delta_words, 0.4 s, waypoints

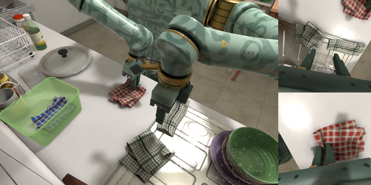R -8 497 477, -7 99 -11, -59 -13 -80, 8. L 78 368 260, 0 100 0, 52 0 86, 50. Base. Camera 810, 2 75 66, 100 -2 0

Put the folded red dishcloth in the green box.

R left 3 down 2 near 4 tipaway 0 close 5 L right 0 B500500500
